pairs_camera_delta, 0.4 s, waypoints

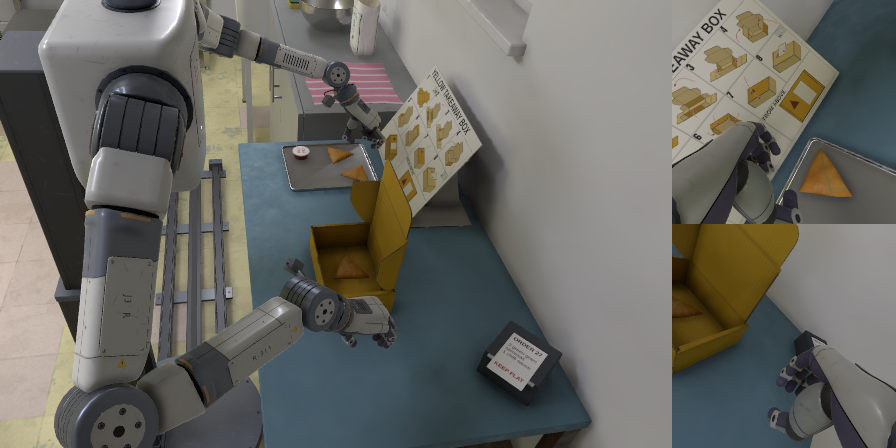R 51 210 1014, 4 70 72, 88 -37 30, 28, tips 15 25 124, 21 68 125, 4 69 125, -13 69 121, -27 71 109. L 76 -223 1563, -8 74 67, -94 -28 20, 30, tips 16 -16 107, 16 -78 108, 6 -44 74, -10 -40 66, -22 -39 60. Base. Camera 1761, 8 -74 -67

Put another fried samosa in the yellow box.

R: position x=+0 y=+0 z=+0 grip=-1 thumb thumb_x=+0 thumb_y=+0 thumb_z=+0 middle middle_x=+0 middle_y=+0 middle_z=+0 little little_x=+0 little_y=+0 little_z=+0 | L: position x=-8 y=+72 z=+61 rotation rx=-0.1 ry=-0.6 rz=-0.4 grip=+1 thumb thumb_x=+0 thumb_y=+0 thumb_z=+0 index index_x=+0 index_y=+0 index_z=+0 middle middle_x=+0 middle_y=+0 middle_z=+0 ring ring_x=+0 ring_y=+0 ring_z=-1 little little_x=+0 little_y=+0 little_z=+0 | base forward=+0 left=+0 turn_left=+0.0
